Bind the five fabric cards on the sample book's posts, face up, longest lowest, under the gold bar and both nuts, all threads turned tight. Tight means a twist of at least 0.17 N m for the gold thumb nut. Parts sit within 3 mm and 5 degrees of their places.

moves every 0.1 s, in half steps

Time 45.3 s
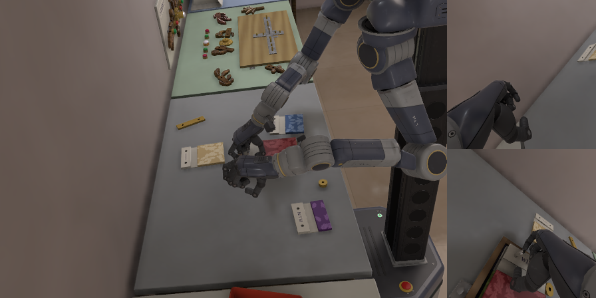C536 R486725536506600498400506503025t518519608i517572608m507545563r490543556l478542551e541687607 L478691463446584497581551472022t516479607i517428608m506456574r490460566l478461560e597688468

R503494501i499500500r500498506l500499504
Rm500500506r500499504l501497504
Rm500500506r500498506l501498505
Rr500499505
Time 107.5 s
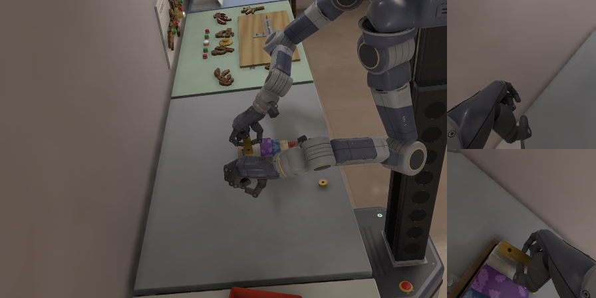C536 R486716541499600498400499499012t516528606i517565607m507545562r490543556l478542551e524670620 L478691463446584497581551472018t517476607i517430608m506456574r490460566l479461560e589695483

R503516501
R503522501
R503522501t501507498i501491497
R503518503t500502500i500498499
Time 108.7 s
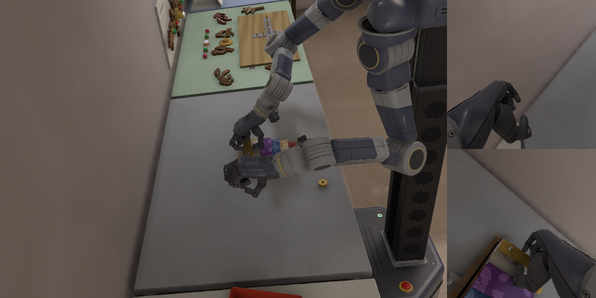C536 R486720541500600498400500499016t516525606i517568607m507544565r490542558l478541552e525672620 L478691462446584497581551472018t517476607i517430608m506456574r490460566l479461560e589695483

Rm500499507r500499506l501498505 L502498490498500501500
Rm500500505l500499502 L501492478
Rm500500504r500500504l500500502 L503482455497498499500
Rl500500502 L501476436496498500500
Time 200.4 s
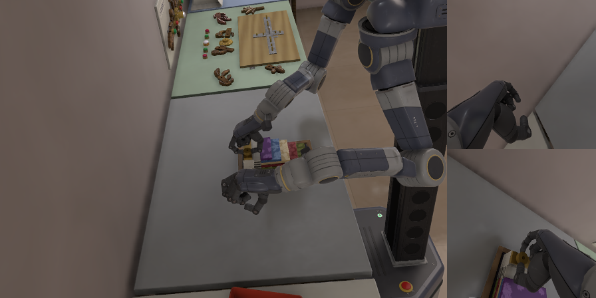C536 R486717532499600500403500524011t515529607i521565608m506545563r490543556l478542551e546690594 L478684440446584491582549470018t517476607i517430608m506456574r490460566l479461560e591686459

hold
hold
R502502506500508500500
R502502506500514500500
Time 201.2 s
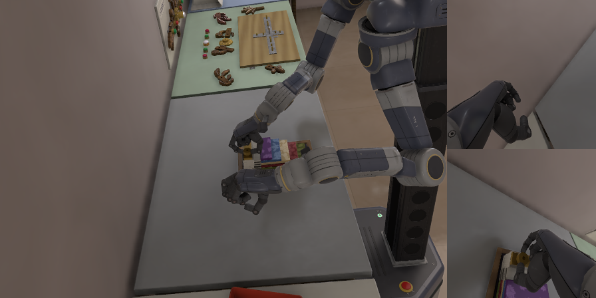C536 R486717532499600499406499533012t515528607i519565609m506545563r490543556l478542551e544688592 L478684440446584491582549470018t517476607i517430608m506456574r490460566l479461560e591686460

hold
R502502506501510497500
R502502506501518497500
R502500506502520499500
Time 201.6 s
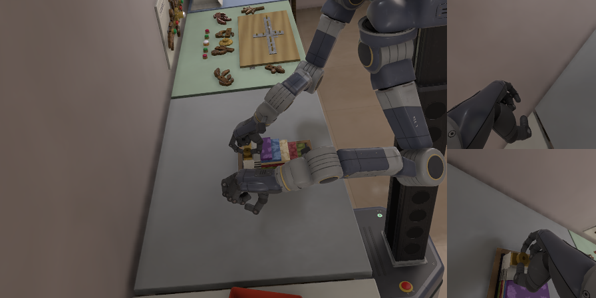C536 R486717532499600499408500539012t515528607i519565609m506545563r490543556l478542551e543688591 L478684440446584491582549470018t517476607i517430608m506456574r490460566l479461560e591686460

R503500507502520499500t510522488i503480488
hold
hold
hold
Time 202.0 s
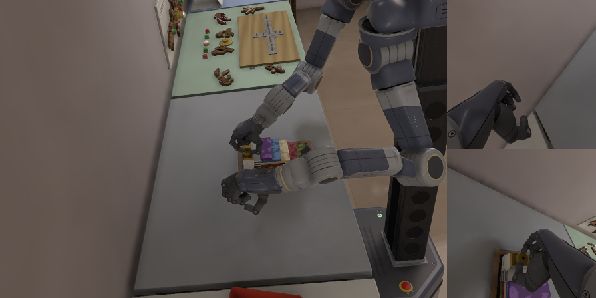C536 R486717532499600500411499545012t517528607i517565609m506545563r490543556l478542551e542687589 L478684440446584491582549470018t517476607i517430608m506456574r490460566l479461560e591686460

R502502506499514498500i504481489
R502502504499524498500
R502502504501528497500
R502502504501528497500
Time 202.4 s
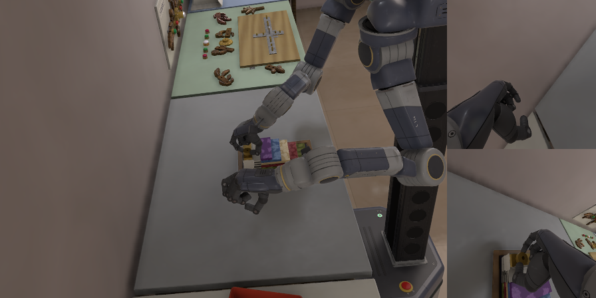C536 R486717532499600500417499556012t517528607i519565608m506545563r490543556l478542551e541686586 L478684440446584491582549470018t517476607i517430608m506456574r490460566l479461560e591686460

R502502504499518498500
hold
hold
R502502504500510500500
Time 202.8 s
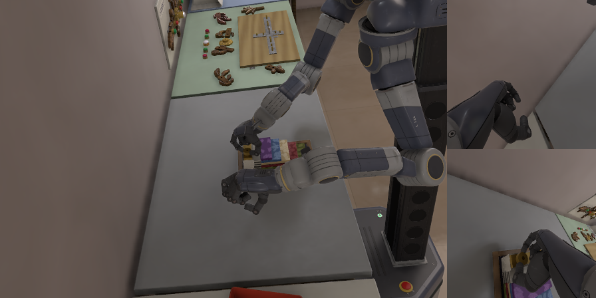C536 R486717532499600500421500562012t517528607i519565608m506545563r490543556l478542551e540685584 L478684440446584491582549470018t517476607i517430608m506456574r490460566l479461560e591686460

R502502504500516500500
R502502506499516498500
R502502506501516497500
R502502504501512497500
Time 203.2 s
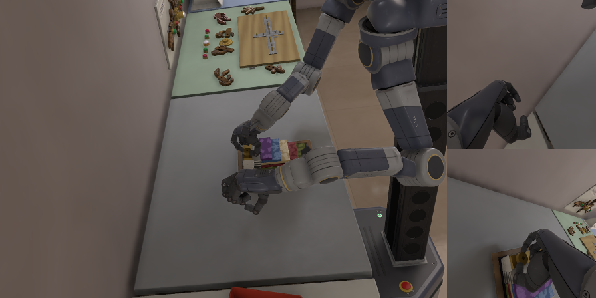C536 R486717532499600500427500568012t516528607i519565608m506545563r490543556l478542551e540684582 L478684440446584491582549470018t517476607i517430608m506456574r490460566l479461560e591686460

hold
hold
R502502506500508500500
R504502505500514500500
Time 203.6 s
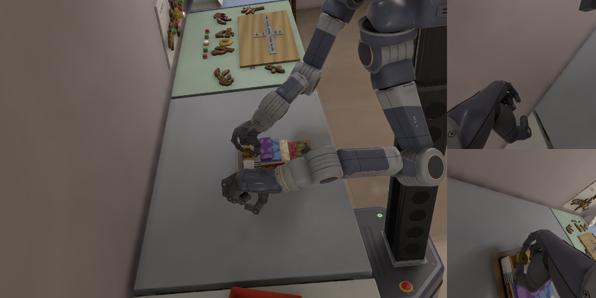C536 R486717532499600500429499571012t516528607i519565608m506545563r490543556l478542551e539683581 L478684440446584491582549470018t517476607i517430608m506456574r490460566l479461560e591686460

R502502506499518498500
R502502506499516498500
R504502505499512498500
hold
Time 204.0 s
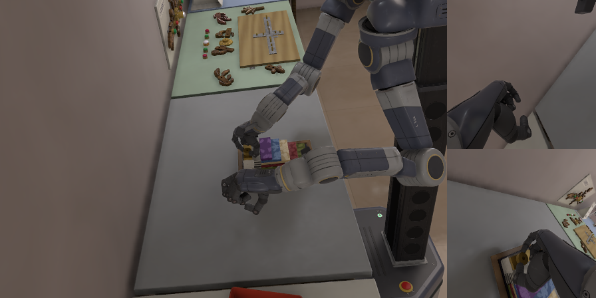C536 R486717532499600500436500577012t516528607i519565608m506545563r490543556l478542551e539682579 L478684440446584491582549470018t517476607i517430608m506456574r490460566l479461560e591686460

hold
R504502505501508497500
R504502505501514497500
R504502505499516498500
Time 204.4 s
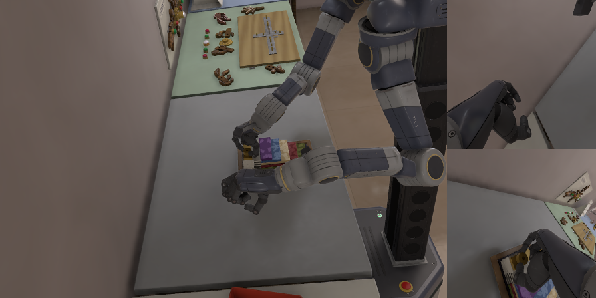C536 R486717532499600500439500580012t516528607i519565608m506545563r490543556l478542551e538682578 L478684440446584491582549470018t517476607i517430608m506456574r490460566l479461560e591686460

R504502505499516498500
hold
hold
R502498504500500500500
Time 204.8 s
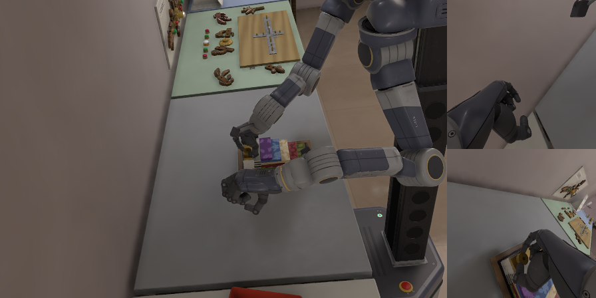C536 R485717532500600500444500583012t516528607i519565608m506545563r490543556l478542551e538681577 L478684440446584491582549470018t517476607i517430608m506456574r490460566l479461560e591686460

hold
hold
hold
R501498502500500500500
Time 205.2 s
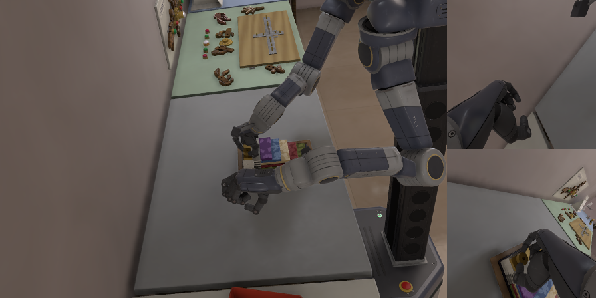C536 R485717532499600500443499582012t516528607i519565608m506545563r490543556l478542551e538681577 L478684440446584491582549470018t517476607i517430608m506456574r490460566l479461560e591686460

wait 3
Rt509522489
Rt505511495i500490495
Rt500499500i500499500
Rt500498500i500502500
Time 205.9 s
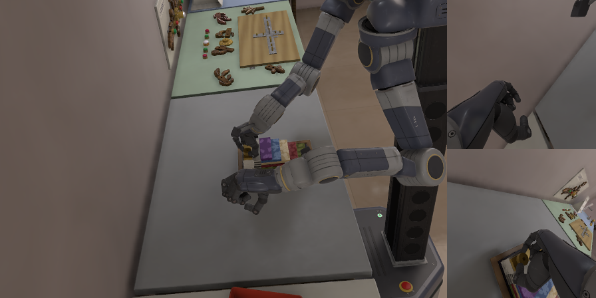C536 R485717532499600500442499582013t515528607i519565609m506545563r490543556l478542551e538681577 L478684440446584491582549470018t517476607i517430608m506456574r490460566l479461560e591686460

R503498503t500497500i500503500
Rt500497500i500504500
Ri500503500
Rt501500500m500499503r500499502l500499501
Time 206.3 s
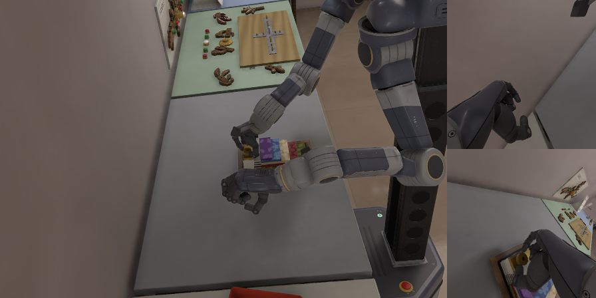C536 R485716532499600500443499582018t515524607i519569609m506545563r490543556l478542551e538681577 L478684440446584491582549470018t517476607i517430608m506456574r490460566l479461560e591686460

Rt501501499i499501499m500498507r500497504l501497503
Rm500498507r500498506l501498505
Ri499500499m500500507r500499504l500499503
Ri499500500m500500505l500500502
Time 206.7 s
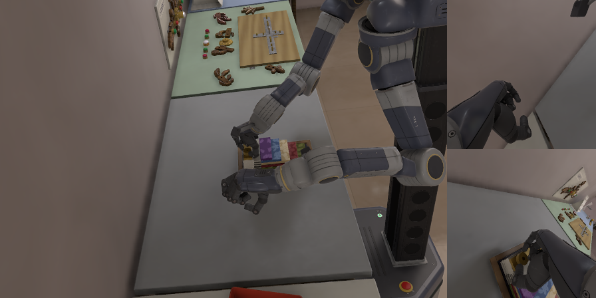C536 R485716532499600500443499582016t516525606i518569608m506543572r490540562l478539556e538681577 L478684440446584491582549470018t517476607i517430608m506456574r490460566l479461560e591686460

Rr500500502l501499502
Rt501500500l501499502
Rr500500502l500500502
R501500502500502500500r500500502
R501498502499506498500r500500502l500500501
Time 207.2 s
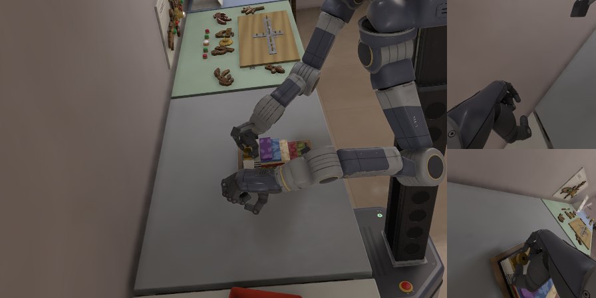C536 R485717532499600500444499583016t517525606i517569608m506543574r490540564l478539558e538681577 L478684440446584491582549470018t517476607i517430608m506456574r490460566l479461560e591686460

Rl500500501
R503498501500502500500
hold
R502498504
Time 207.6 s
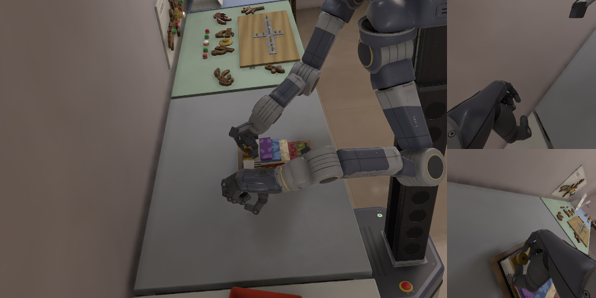C536 R485716532500600500446500584016t517525606i517569608m506543574r490540565l478539559e538680576 L478684440446584491582549470018t517476607i517430608m506456574r490460566l479461560e591686460

R502498504500498500500
R502500504500492500500
R504502505500484500500
R504502505500472500500
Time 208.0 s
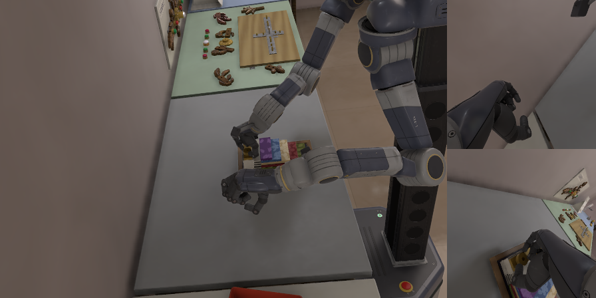C536 R486717532500600500440500580016t517525606i517569608m506543574r490540565l478539559e538681578 L478684440446584491582549470018t517476607i517430608m506456574r490460566l479461560e591686460

R503500503500466500500
R503500501500462500500
R501498502498462501500
R501498502498462501500
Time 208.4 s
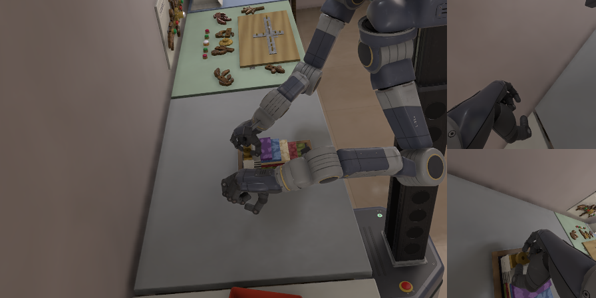C536 R486717532500600500423500564016t517525606i517569608m506543574r490540565l478539559e541685584 L478684440446584491582549470018t517476607i517430608m506456574r490460566l479461560e591686460

R503500501500462500500
R503500501500462500500
R503498501500462500500
R503498503500464500500
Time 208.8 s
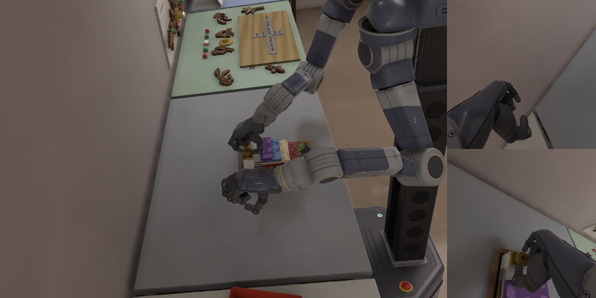C536 R486717532500600500406500535016t517525606i517569608m506543574r490540565l478539559e544688591 L478684440446584491582549470018t517476607i517430608m506456574r490460566l479461560e591686460

R503500503498464501500
R501500502498462501500
R501500502500462500500
R503498501500462500500
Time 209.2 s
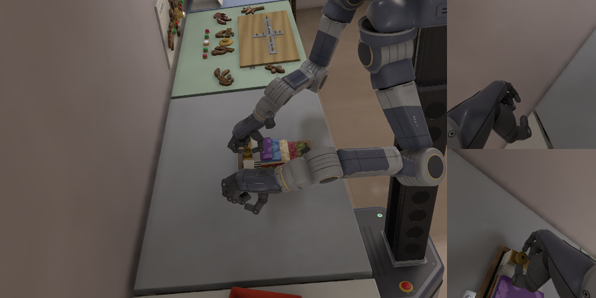C536 R486717532501600500400501507016t517525606i517569608m506543574r490540565l478539559e548691596 L478684440446584491582549470018t517476607i517430608m506456574r490460566l479461560e591686460

R503498501500462500500
R503500503498462501500e513506525
R502500504498464501500
R502498504500464500500
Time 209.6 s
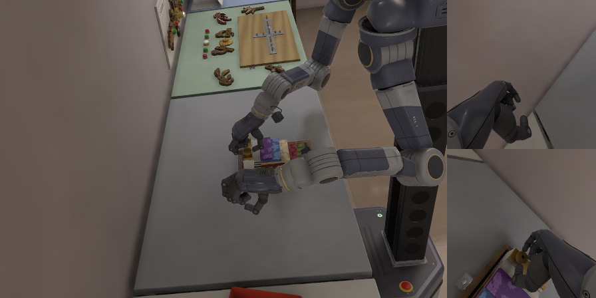C536 R486717533500600500402500479016t517525606i517569608m506543574r490540565l478539559e551692601 L478684440446584491582549470018t517476607i517430608m506456574r490460566l479461560e591686460

R503498501500464500500
R503498501501470502500
R501500502498480501500t500505500i500495500
R501500502498490501500
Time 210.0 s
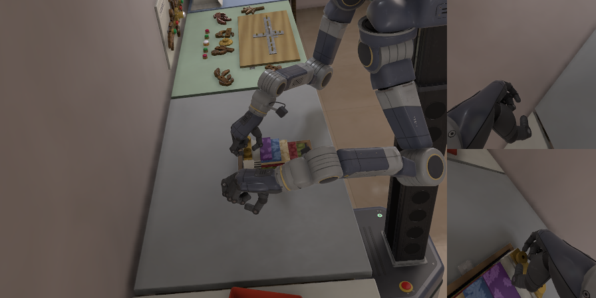C536 R486717532500600500409500458015t517526606i517568608m506543574r490540565l478539559e553693604 L478684440446584491582549470018t517476607i517430608m506456574r490460566l479461560e591686460

R503500501500496500500i501495500
Rt500498500i500499500
Rt501506497i502491496m500500499r500500499l501501499
R503500503500502500500t501515493i503484491m500500497r500500497l501501497
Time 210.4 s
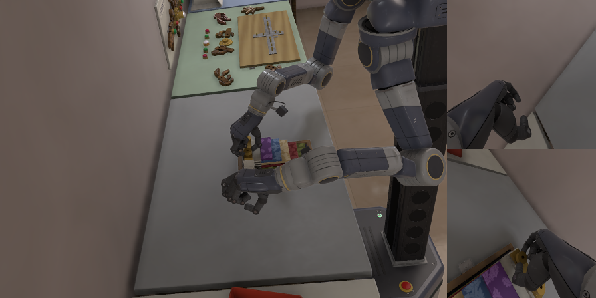C536 R486717532500600500410500456012t518528606i518565608m506543574r490540565l478539559e553693604 L478684440446584491582549470018t517476607i517430608m506456574r490460566l479461560e591686460

Rt502520490i504481488
R501498502500504500500i504481489m500500497r500500497l501500497
R501498502500506500500t502521490i504479488m500500497r500500497l500500498
R501498502500514500500m500500497l500500498
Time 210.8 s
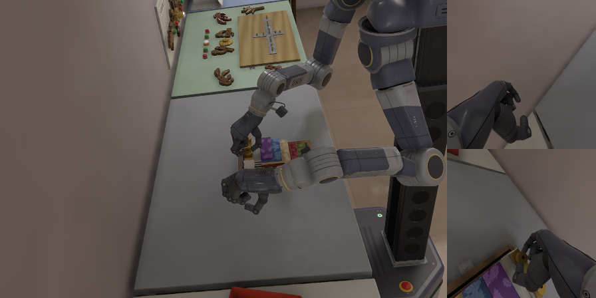C536 R486717532500600500409500459011t517529606i517565608m506543570r491540561l479539555e553693603 L478684440446584491582549470018t517476607i517430608m506456574r490460566l479461560e591686460

R502498504500520500500m500500497r500500497l500500498
R503500501500520500500
R503500501500518500500t503521489m500500497r499501497l500501498
R503500501500516500500
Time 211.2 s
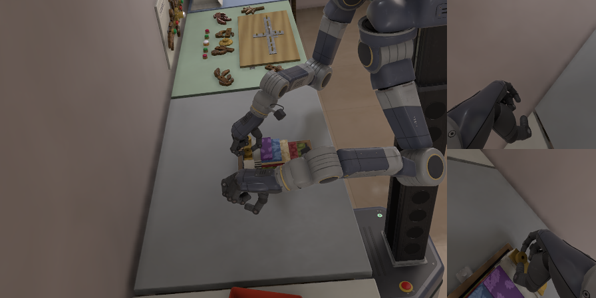C536 R486717532500600500404500472011t516529607i520565608m506543566r490540558l479540553e552692602 L478684440446584491582549470018t517476607i517430608m506456574r490460566l479461560e591686460

R501500502500514500500
Rm500501498r500501499l500501499
R502500504500504500500
hold
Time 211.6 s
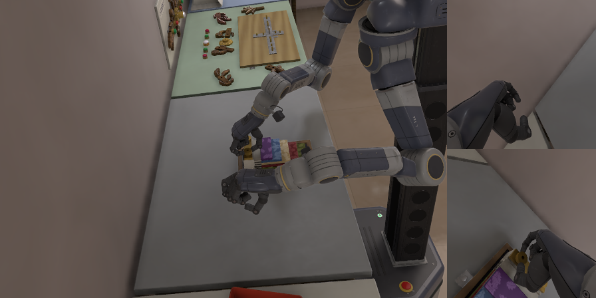C536 R486717532500600500402500478011t515529607i520565608m506544564r490542557l478541552e551692601 L478684440446584491582549470018t517476607i517430608m506456574r490460566l479461560e591686460

Rt507521489m500501499r500501499l500501499
R502500504500502500500
R501500502500510500500
R501500502500516500500
R502500504500520500500
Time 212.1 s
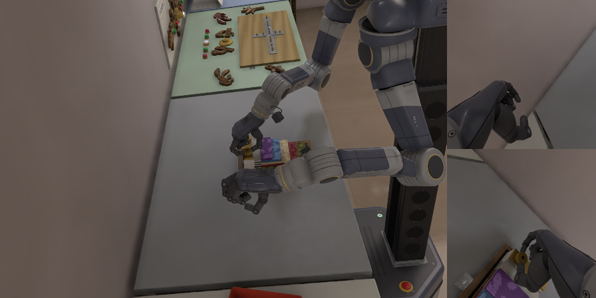C536 R486717532500600500402500482012t514529607i520565608m506545563r490542556l478542551e551692600 L478684440446584491582549470018t517476607i517430608m506456574r490460566l479461560e591686460

R502500504500518500500
R502500504500512500500t509522488r500501500
hold
hold
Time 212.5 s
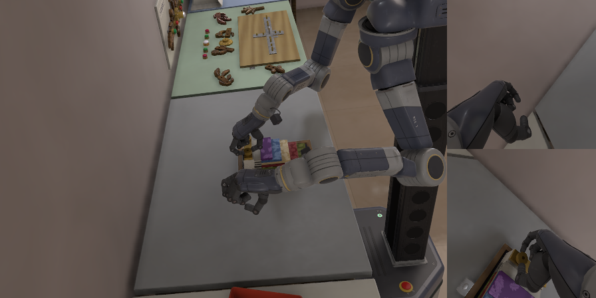C536 R486717532500600500400500491011t513529607i521565608m506545563r490543556l478542551e550692599 L478684440446584491582549470018t517476607i517430608m506456574r490460566l479461560e591686460

Rt508516493i500483491
Rt502505498i499495498
Rt500499500i500501500
Rt500497500i501502500
Rt500496500i501504500
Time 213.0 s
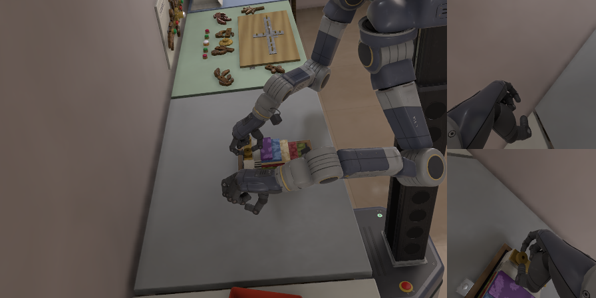C536 R486717532500600500400500491013t512528607i521566608m506545563r490543556l478542551e550692599 L478684440446584491582549470018t517476607i517430608m506456574r490460566l479461560e591686460

Ri500503500
Rt500499500m500500501r500499500
Rt502500500i498501500m500499505r500499502l500500503
Rt504500500i498500500m500498507r500497504l501498505
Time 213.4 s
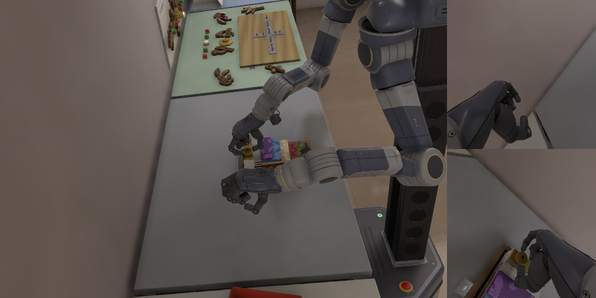C536 R486717533500600500400500492017t512525607i520569608m506545564r490542557l478542551e550692599 L478684440446584491582549470018t517476607i517430608m506456574r490460566l479461560e591686460

Ri498500500m500498508r500498506l501497506
Rt503500500i498500500m500500506r500499503l500499503
Rr500500502l500500502
Rm500501502r500500502l500500502
